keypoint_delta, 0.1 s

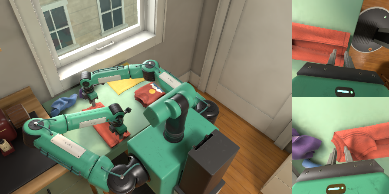R -333 1109 955, 0 100 -1, 65 -1 -76, 25. L -146 1114 720, 0 100 0, 64 0 -77, 26. Base. Camera 1912, 0 74 67, 100 -1 0

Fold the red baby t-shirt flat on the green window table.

R497512499 L500510498500500499500500499
